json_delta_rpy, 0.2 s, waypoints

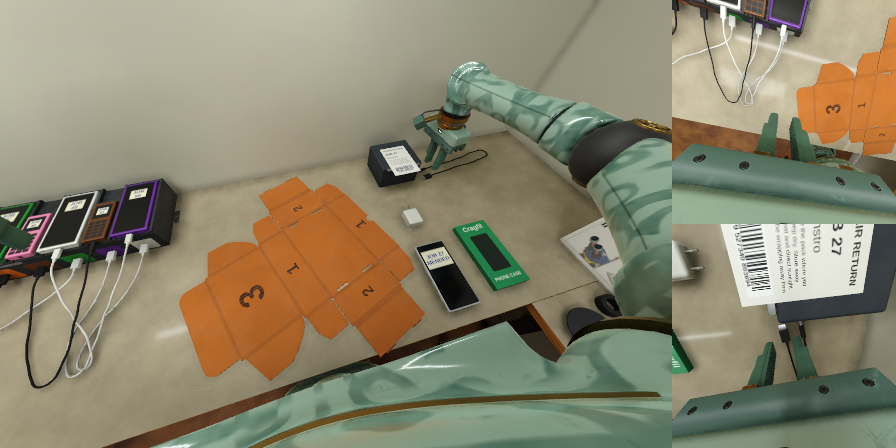R 595 -436 825, 0 0 -100, 99 11 0, 25. L 413 325 1035, 1 -1 -100, 0 -100 1, 18. Base. Camera 175 -20 1266, 54 -16 -83, -28 -96 0

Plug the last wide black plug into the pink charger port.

{"right": {"position": {"x": 1.2, "y": -4.2, "z": -14.6}, "rotation": {"roll": 0.0, "pitch": 0.1, "yaw": 0.5}}, "left": {"position": {"x": 0.0, "y": -0.2, "z": 0.0}}, "base": {"forward": 0.1, "left": -0.9, "turn_left": 0.0}}
